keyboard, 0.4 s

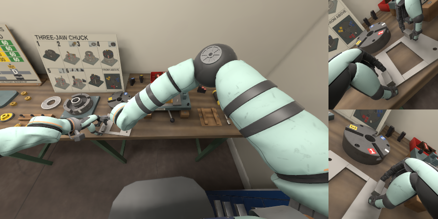R -166 470 298, -25 97 3, 12 0 99, 24, tips 13 14 105, 13 65 105, 5 37 62. L -279 469 234, 26 97 -3, -11 0 -99, 24, tips 13 -14 104, 13 -64 105, 5 -36 62. Base. Camera 490, 1 80 60, 100 -2 0

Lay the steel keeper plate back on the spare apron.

R> x8 thumb 0 5 0 index 0 -5 0 L> x8 thumb 0 -5 0 index 0 5 0
